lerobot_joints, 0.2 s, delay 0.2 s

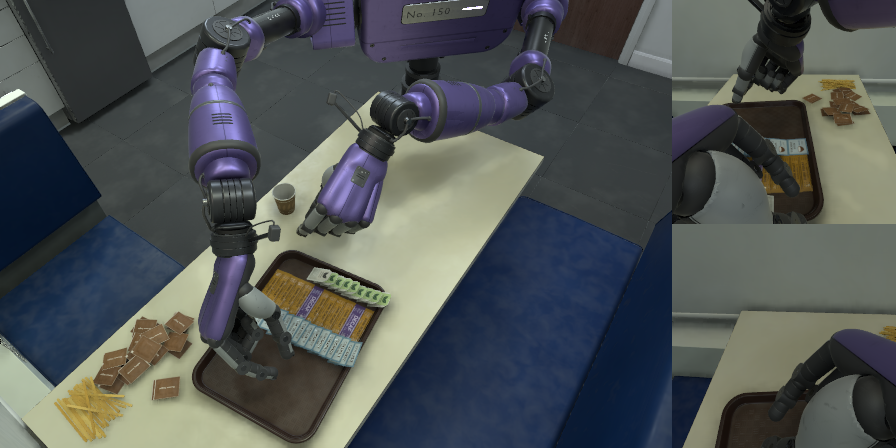R joints -56 142 54 52 105 -45 80, 1149 -585 113, 34 49 -81, 58 -78 -23, 4, tips 26 58 218, 37 106 220, 10 71 112, -17 66 103, -38 66 96. L joints 93 -23 -61 53 50 -64 60, 807 -483 120, -18 -49 -85, -94 34 1, 4, tips 26 -58 218, 37 -106 220, 10 -71 112, -17 -65 104, -37 -66 95. Torso joints 212. Camera 1614 -473 1078, -64 4 -77, 12 99 -5
{"right_j1.pos": -56.2, "right_j2.pos": 141.5, "right_j3.pos": 53.9, "right_j4.pos": 51.7, "right_j5.pos": 104.8, "right_j6.pos": -45.5, "right_j7.pos": 80.3, "right_grip.pos": 2, "right_thumb_x.pos": 26.1, "right_thumb_y.pos": 58.0, "right_thumb_z.pos": 217.8, "right_index_x.pos": 36.7, "right_index_y.pos": 106.0, "right_index_z.pos": 219.6, "right_middle_x.pos": 9.6, "right_middle_y.pos": 70.6, "right_middle_z.pos": 111.8, "right_ring_x.pos": -17.3, "right_ring_y.pos": 66.0, "right_ring_z.pos": 102.9, "right_little_x.pos": -37.7, "right_little_y.pos": 66.1, "right_little_z.pos": 95.8, "left_j1.pos": 92.7, "left_j2.pos": -22.6, "left_j3.pos": -61.2, "left_j4.pos": 53.5, "left_j5.pos": 49.7, "left_j6.pos": -63.9, "left_j7.pos": 60.4, "left_grip.pos": 3, "left_thumb_x.pos": 26.4, "left_thumb_y.pos": -58.0, "left_thumb_z.pos": 217.9, "left_index_x.pos": 37.0, "left_index_y.pos": -106.3, "left_index_z.pos": 219.7, "left_middle_x.pos": 9.7, "left_middle_y.pos": -70.7, "left_middle_z.pos": 111.7, "left_ring_x.pos": -17.2, "left_ring_y.pos": -65.3, "left_ring_z.pos": 103.6, "left_little_x.pos": -37.2, "left_little_y.pos": -65.9, "left_little_z.pos": 94.8, "t1.pos": 212.4}

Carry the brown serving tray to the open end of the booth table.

{"right_j1.pos": -51.5, "right_j2.pos": 140.4, "right_j3.pos": 52.7, "right_j4.pos": 54.4, "right_j5.pos": 104.5, "right_j6.pos": -45.5, "right_j7.pos": 81.4, "right_grip.pos": 3, "right_thumb_x.pos": 26.1, "right_thumb_y.pos": 57.3, "right_thumb_z.pos": 217.6, "right_index_x.pos": 36.7, "right_index_y.pos": 106.0, "right_index_z.pos": 219.6, "right_middle_x.pos": 9.6, "right_middle_y.pos": 70.8, "right_middle_z.pos": 111.4, "right_ring_x.pos": -17.6, "right_ring_y.pos": 66.1, "right_ring_z.pos": 102.9, "right_little_x.pos": -36.6, "right_little_y.pos": 66.1, "right_little_z.pos": 95.5, "left_j1.pos": 94.0, "left_j2.pos": -23.1, "left_j3.pos": -58.6, "left_j4.pos": 55.5, "left_j5.pos": 46.7, "left_j6.pos": -66.4, "left_j7.pos": 60.5, "left_grip.pos": 3, "left_thumb_x.pos": 26.1, "left_thumb_y.pos": -58.2, "left_thumb_z.pos": 217.4, "left_index_x.pos": 37.0, "left_index_y.pos": -106.4, "left_index_z.pos": 219.7, "left_middle_x.pos": 9.6, "left_middle_y.pos": -70.7, "left_middle_z.pos": 111.6, "left_ring_x.pos": -16.9, "left_ring_y.pos": -65.6, "left_ring_z.pos": 103.2, "left_little_x.pos": -36.7, "left_little_y.pos": -65.6, "left_little_z.pos": 96.2, "t1.pos": 169.8}
